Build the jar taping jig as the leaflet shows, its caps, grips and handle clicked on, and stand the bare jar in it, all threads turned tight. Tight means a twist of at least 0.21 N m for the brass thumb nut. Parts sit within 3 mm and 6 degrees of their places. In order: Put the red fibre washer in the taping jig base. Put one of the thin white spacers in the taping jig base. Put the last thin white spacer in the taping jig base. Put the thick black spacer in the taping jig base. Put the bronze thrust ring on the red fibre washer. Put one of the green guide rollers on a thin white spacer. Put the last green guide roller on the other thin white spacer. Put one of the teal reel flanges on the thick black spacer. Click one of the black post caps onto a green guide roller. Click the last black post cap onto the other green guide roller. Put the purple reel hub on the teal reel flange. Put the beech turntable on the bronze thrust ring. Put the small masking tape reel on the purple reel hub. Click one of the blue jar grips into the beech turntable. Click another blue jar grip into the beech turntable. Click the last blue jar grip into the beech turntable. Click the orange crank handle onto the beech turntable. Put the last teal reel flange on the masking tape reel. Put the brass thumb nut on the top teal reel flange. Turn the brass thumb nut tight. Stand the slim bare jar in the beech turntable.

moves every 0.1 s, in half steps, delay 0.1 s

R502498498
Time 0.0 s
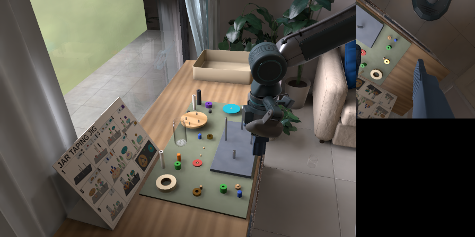C535 R547636400500600500503500400090e636536390

B500497500
B502489500
B504478500
B505467501
B506457501
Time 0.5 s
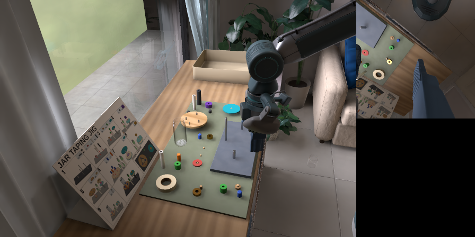C535 R545636408500600500503500400090e634536399

B508449501
B509442501
B510437501
B510435501
B510434501
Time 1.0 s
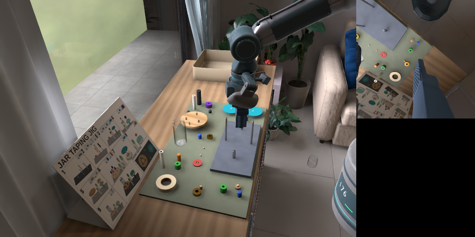C535 R539636439500600500503500400090e628536430

B510435501
B509439501
B508445501
B507452501
B506460500
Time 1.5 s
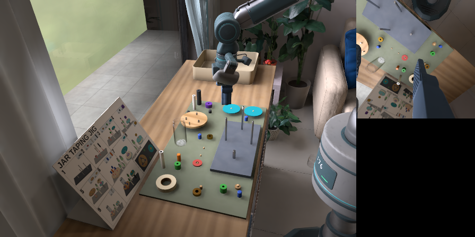C535 R534636468501600500504500400090e623536456

B505470500
B503481500
hold
hold
hold
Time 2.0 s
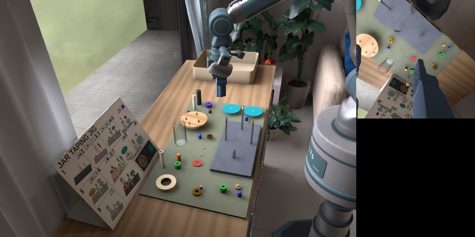C535 R532636478500600500504500400090e621536469

R502498502
hold
hold
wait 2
R502502498
R502516500e496520501
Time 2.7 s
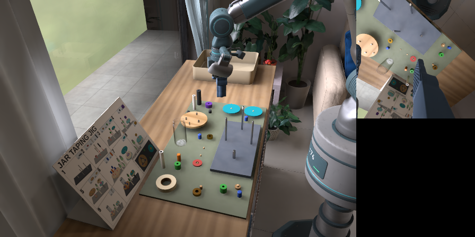C535 R532636478500600500504500400090e621536469

R502532500e496538501
R502544500e496546501
R502548498e494544501
R504546499e494544501
R502534498e498542500
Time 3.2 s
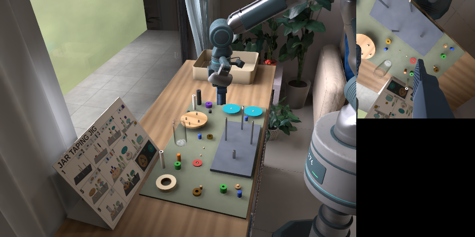C535 R532646478501600500504500400090e620545470

R502518500e500534500
hold
hold
hold
hold
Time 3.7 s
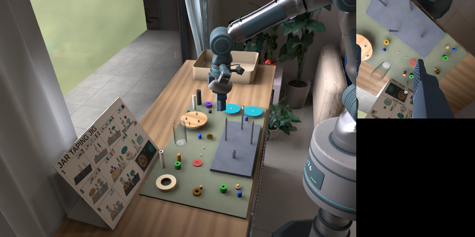C535 R532650478500600500504500400090e620551469

R502500498500496500460
R496502499500480500460
R490506498498462500460
R486512500498448498465
R486516500498438498500
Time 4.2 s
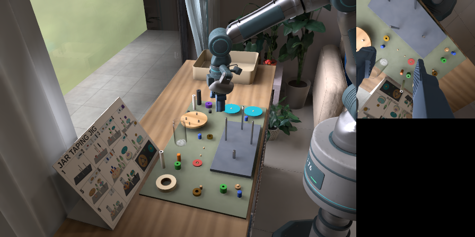C535 R530652478501600499523499403051e617552470

R484516499498434500500
R484514499498434500500
R484514499498434500500
R482514499498434500500
R484516499498434498500
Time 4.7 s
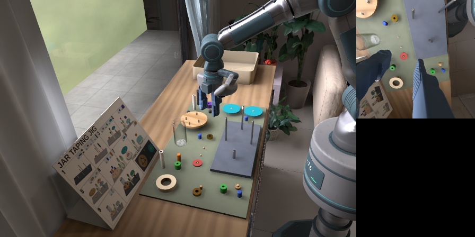C535 R525657478503600499575497434047e610555470

R484514499498436498500
R486512498498448500500
R490508498498458500500
R492508499500462500500
R492508501500460500500
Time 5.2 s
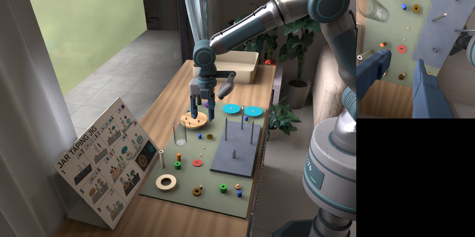C535 R521660478505600499597494476047e606558471

R488510500500450498500
R486514502502440498500
R484520499502436498500
R484520499502436498500
R482522501502434498500
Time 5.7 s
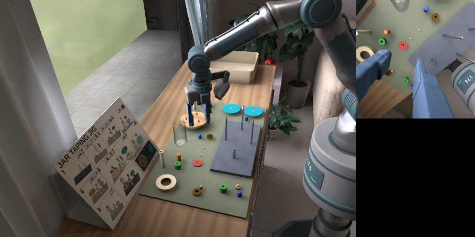C535 R517664478507600502597493525047e600561470

R482526501502434498500
R482534499500434498500
R484540499500436498500
R486558502502444498500
R490572500502458500500
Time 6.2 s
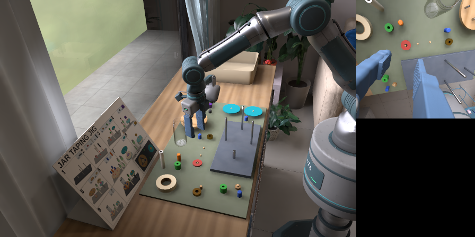C535 R511675479506599508560490580047e592568469

R494578499500476500500
R500576500
R504576501
R504574501
R502570500
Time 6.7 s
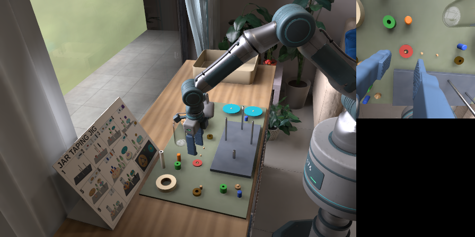C535 R510697479506599509547489588047e583576469

R502560500
R502540500
R502520498
R502506498
hold
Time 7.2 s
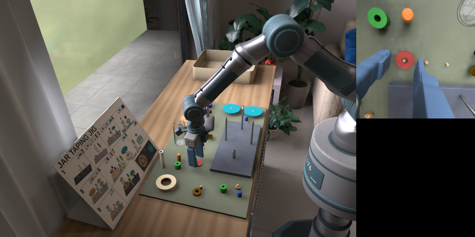C535 R510709479506599509547489588047e579581469

hold
hold
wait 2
R504494501
hold
hold
